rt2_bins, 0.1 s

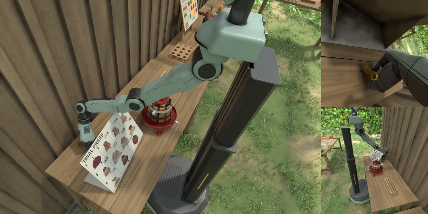R 658 152 26, 32 3 -95, -64 74 -19, 18, tips 20 30 149, 20 81 151, 8 53 89, -13 48 80. Base. Camera 122 681 1158, 11 -65 -75, -96 -27 8

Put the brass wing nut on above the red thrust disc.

0 128 128 128 128 128 128 251 128 134 126 129 123 126 128 128 126 128 128 126 128 128 128
